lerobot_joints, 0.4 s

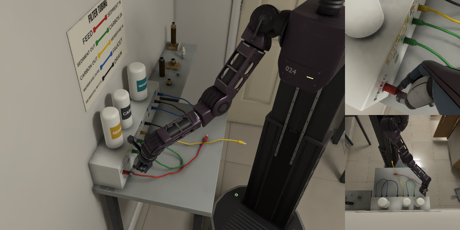R joints 30 8 16 48 -21 -65 159, 536 -368 900, 69 -19 -70, -71 -37 -60, 0, tips 9 35 103, 15 50 107, 6 37 55, -8 33 49, -18 33 45. Torso joints 898. Base. Camera 984 238 1851, -56 -49 -67, -66 75 0
{"j1.pos": 29.5, "j2.pos": 8.2, "j3.pos": 15.8, "j4.pos": 47.7, "j5.pos": -21.3, "j6.pos": -65.4, "j7.pos": 159.2, "grip.pos": 0, "thumb_x.pos": 8.8, "thumb_y.pos": 34.8, "thumb_z.pos": 103.4, "index_x.pos": 14.7, "index_y.pos": 49.7, "index_z.pos": 106.8, "middle_x.pos": 5.7, "middle_y.pos": 36.7, "middle_z.pos": 54.8, "ring_x.pos": -8.0, "ring_y.pos": 33.1, "ring_z.pos": 49.3, "little_x.pos": -17.6, "little_y.pos": 32.8, "little_z.pos": 44.7, "t1.pos": 898.0, "forward.pos": 0.0, "left.pos": 0.0, "turn_left.pos": 0.0}

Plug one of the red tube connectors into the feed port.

{"j1.pos": 31.2, "j2.pos": 9.2, "j3.pos": 15.8, "j4.pos": 44.9, "j5.pos": -21.5, "j6.pos": -63.6, "j7.pos": 159.3, "grip.pos": 0, "thumb_x.pos": 15.0, "thumb_y.pos": 51.8, "thumb_z.pos": 96.0, "index_x.pos": 17.8, "index_y.pos": 24.6, "index_z.pos": 95.4, "middle_x.pos": 5.7, "middle_y.pos": 37.7, "middle_z.pos": 52.5, "ring_x.pos": -8.0, "ring_y.pos": 34.9, "ring_z.pos": 47.5, "little_x.pos": -17.5, "little_y.pos": 33.8, "little_z.pos": 43.4, "t1.pos": 898.2, "forward.pos": 0.1, "left.pos": -0.1, "turn_left.pos": 0.0}
